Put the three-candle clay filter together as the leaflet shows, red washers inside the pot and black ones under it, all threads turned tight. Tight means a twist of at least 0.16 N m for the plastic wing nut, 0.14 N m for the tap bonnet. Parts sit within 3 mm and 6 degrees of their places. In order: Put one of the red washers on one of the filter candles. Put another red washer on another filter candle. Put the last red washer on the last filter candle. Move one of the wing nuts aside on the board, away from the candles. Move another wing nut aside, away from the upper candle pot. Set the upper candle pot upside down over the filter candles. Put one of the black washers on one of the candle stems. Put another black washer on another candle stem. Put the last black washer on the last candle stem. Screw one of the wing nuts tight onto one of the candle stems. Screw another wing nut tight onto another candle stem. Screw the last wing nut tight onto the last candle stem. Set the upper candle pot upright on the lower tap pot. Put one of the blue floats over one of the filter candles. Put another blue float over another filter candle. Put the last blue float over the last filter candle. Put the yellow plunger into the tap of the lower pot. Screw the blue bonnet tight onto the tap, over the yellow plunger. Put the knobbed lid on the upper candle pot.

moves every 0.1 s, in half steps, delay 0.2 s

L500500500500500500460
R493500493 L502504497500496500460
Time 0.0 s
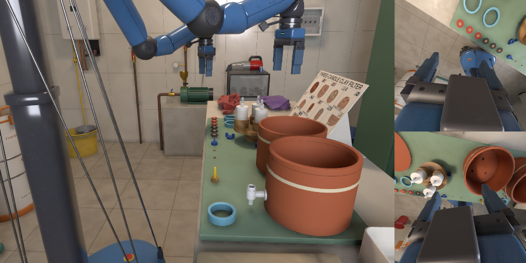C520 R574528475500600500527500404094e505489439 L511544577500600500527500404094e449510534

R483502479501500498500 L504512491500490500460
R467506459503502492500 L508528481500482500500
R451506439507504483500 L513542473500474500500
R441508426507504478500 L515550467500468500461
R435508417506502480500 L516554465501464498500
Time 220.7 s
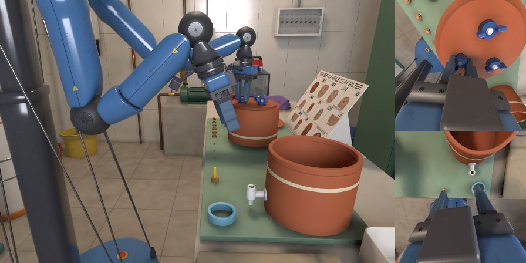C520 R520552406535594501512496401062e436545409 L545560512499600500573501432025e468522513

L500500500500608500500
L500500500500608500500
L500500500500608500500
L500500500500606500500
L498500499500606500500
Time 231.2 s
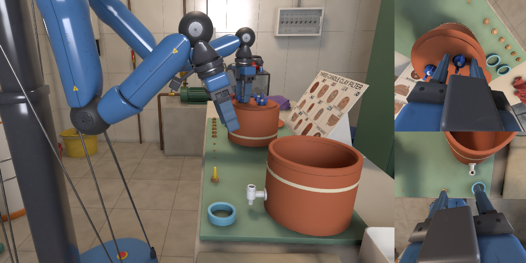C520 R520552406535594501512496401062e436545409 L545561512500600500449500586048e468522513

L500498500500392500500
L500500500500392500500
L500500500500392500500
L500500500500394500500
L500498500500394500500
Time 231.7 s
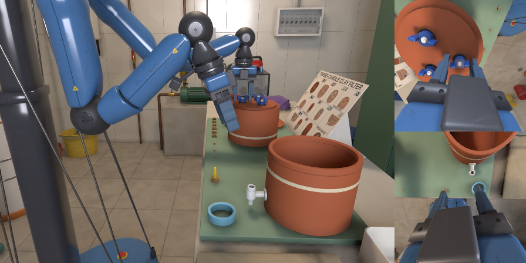C520 R520552406535594501512496401062e436545409 L545561512501600500400501499048e468522513

L500498500500392500500
L500500500500392500500
L500500500500392500500
L500500500500392500500
L498500499500392500500
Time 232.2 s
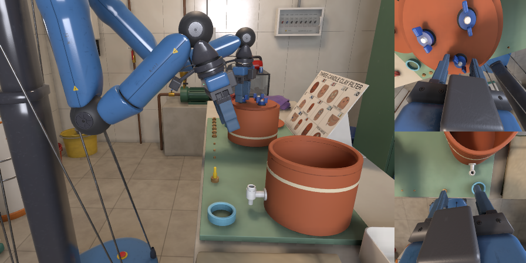C520 R520552406535594501512496401062e436545409 L545561512500600501449501414048e468522513

L497500501498394499500
L499500502498394499500
L500498500500392500500
L500498500500392500500
L500500500500392500500
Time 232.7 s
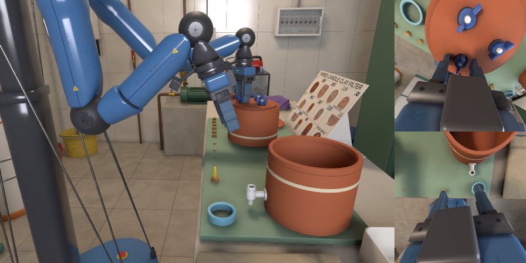C520 R520552406535594501512496401062e436545409 L545561512500600500548500412048e468522513

L500500500500392500500
L500498500500392500500
L500500500500392500500
L500500500500392500500
L498500499500394500500
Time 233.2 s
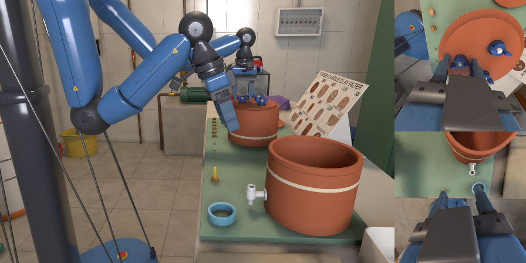C520 R520552406535594501512496401062e436545409 L545561512500600500600500498048e468522513

L498500499500394500500
L500500500500392500500
L500498500500400500500
L500498500500438500500
hold
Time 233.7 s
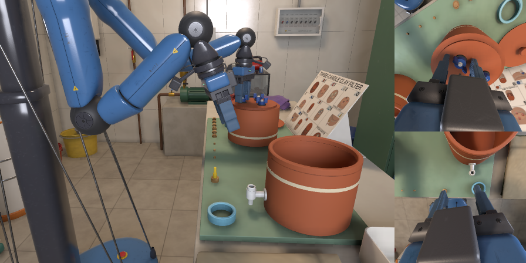C520 R520552406535594501512496401062e436545409 L545561512500600500553501585048e468522513

hold
L500500500501500498472
hold
hold
hold
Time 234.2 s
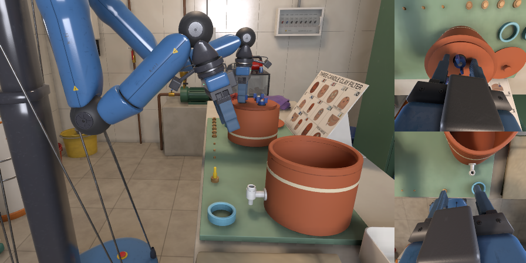C520 R520552406535594501512496401062e436545409 L545561512500600500528500596048e468522513

hold
hold
L500498500500508500500
L500498500500544500500
L500498500500584500493
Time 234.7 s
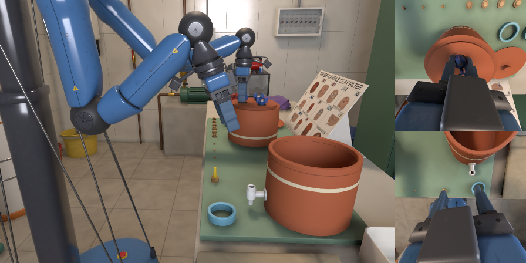C520 R520552406535594501512496401062e436545409 L545561512500600500528500596025e468522513

L500498500500600500504
L498500499500604500500
L498500499500604500500
L498498499500604500500
L498498499500604500500
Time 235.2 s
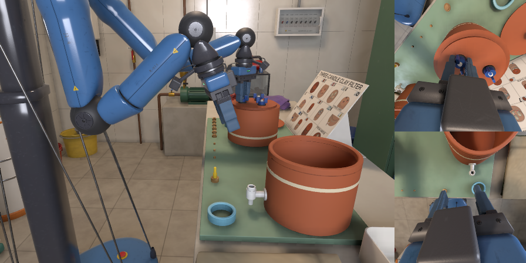C520 R520552406535594501512496401062e436545409 L545561512500600500585500553025e468522513

L497500501500604500500
L497500501500604500500
L498498499500604500500
L498498499500604500500
L497498501500604500500
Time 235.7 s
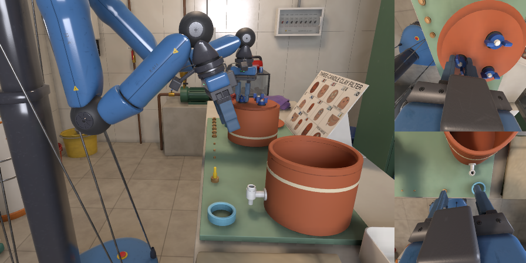C520 R520552406535594501512496401062e436545409 L545561512500600500590500457025e468522513

L497498501500604500500
L497498501500604500500
L497498501500604500500
L497498501500604500500
L497498501500604500500
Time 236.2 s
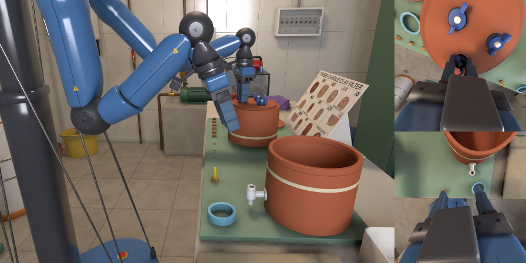C520 R520552406535594501512496401062e436545409 L545561512500600500512500401025e468522513

L497498501500604500500
L497498501500604500500
L497498501500604500500
L497498501500604500500
L499498502500602500500
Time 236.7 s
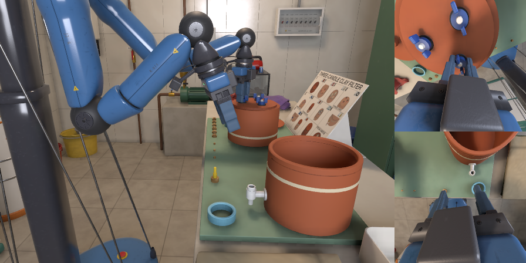C520 R520552406535594501512496401062e436545409 L545561512500600500423500436025e468522513

L499498502500604500500
L499498502500604500500
L499498502500604500500
L499498502500604500500
L499498502500604500500
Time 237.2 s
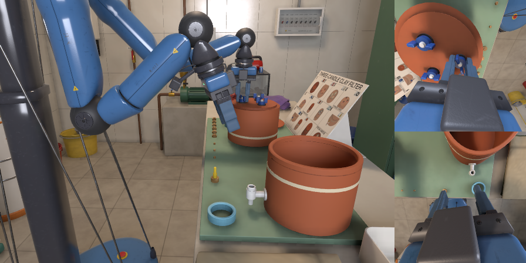C520 R520552406535594501512496401062e436545409 L545561512500600500405500530025e468522513

L498498499500596500523
L498498499500560500500
hold
hold
L500498500500500500500
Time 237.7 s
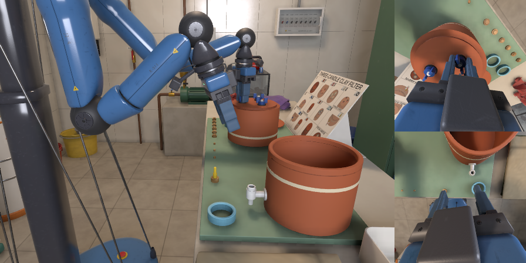C520 R520552406535594501512496401062e436545409 L545561512500600500460500592025e468522513

L500500500
hold
hold
hold
L500498500500454500500
L500498500500408500500
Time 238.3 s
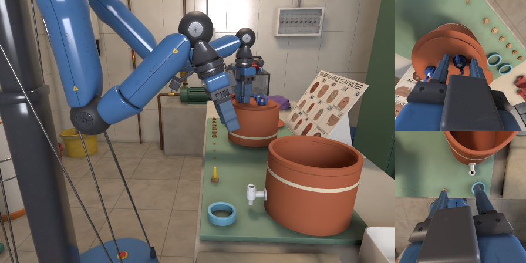C520 R520552406535594501512496401062e436545409 L545561512500600500461500592048e468522513

L500500500500394500500
L499500502500394500500
L499500502500394500500
L500500500500394500500
L498500499500394500500
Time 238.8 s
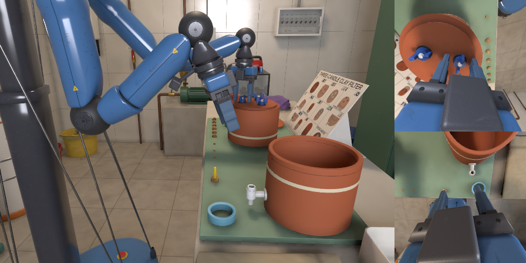C520 R520552406535594501512496401062e436545409 L545561512500600500409500540048e468522513

L498498499500392500500
L500498500500392500500
L500498500500394500500
L500500500500394500500
L500500500500394500500
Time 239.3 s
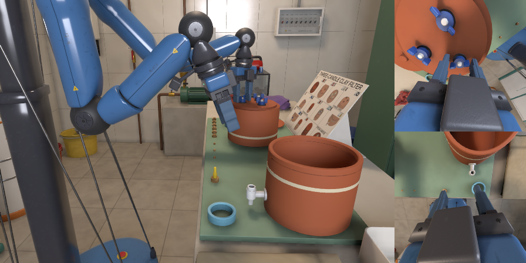C520 R520552406535594501512496401062e436545409 L545561512500600500418500442048e468522513

L500500500500394500500
L500498500500394500500
L500498500500392500500
L500500500500392500500
L498500499500394500500
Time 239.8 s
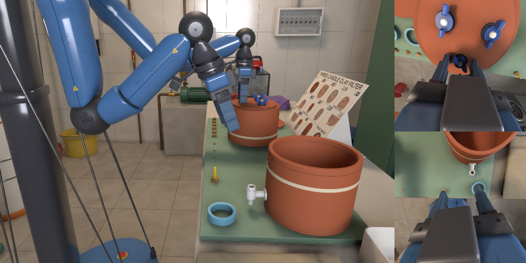C520 R520552406535594501512496401062e436545409 L545561512500600501507500400048e468522513

L498500499500394500500
L499500502498394499500
L499500502498400499500
L500500500500438500500
L500498500500480500500
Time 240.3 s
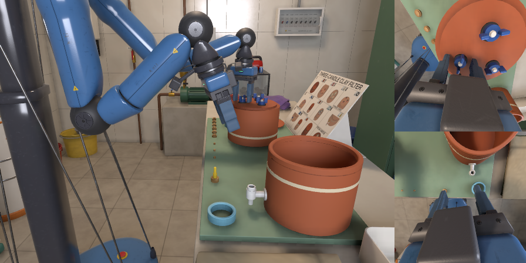C520 R520552406535594501512496401062e436545409 L545561512500600500589500454048e468522513

hold
L500500500500500500472
hold
hold
hold
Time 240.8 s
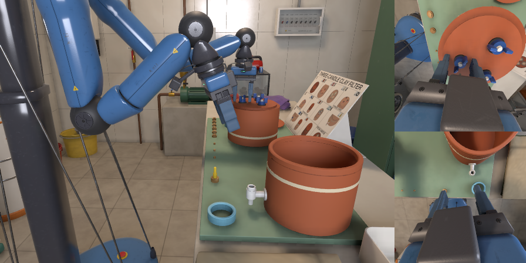C520 R520552406535594501512496401062e436545409 L545561512500600500598500481048e468522513

hold
hold
L498500499500508500500
L498500499500546500493
L498500499500586500504
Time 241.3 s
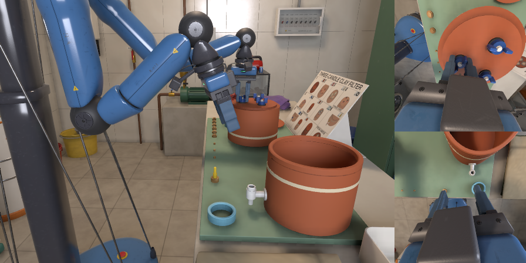C520 R520552406535594501512496401062e436545409 L545561512500600500598500481025e468522513

L498500499500602500500
L498500499500606500500
L498498499500608500500
L497498501500606500500
L499498502500606500500
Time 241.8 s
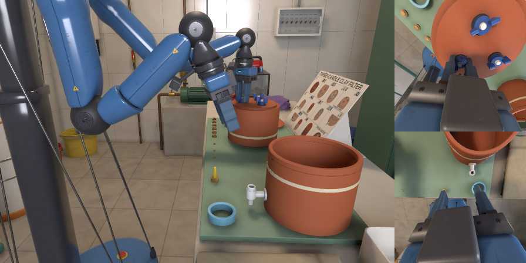C520 R520552406535594501512496401062e436545409 L545561512500600500559500419025e468522513

L500498500500600500523
L502498501500564500500
hold
L500500500
hold
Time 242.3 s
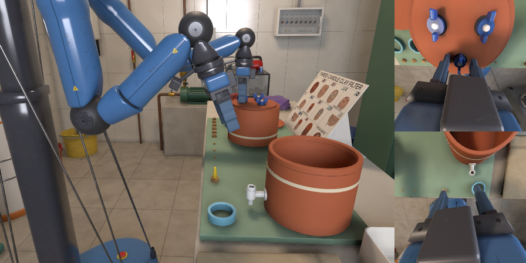C520 R520552406535594501512496401062e436545409 L545561512500600500475500403048e468522513

hold
hold
R503502507499496497500 L500488500
R509506515500490493500 L497476501501502498514
R514510526499482487500 L494468501502504489500
R517514535497476483500 L488466500505506482500
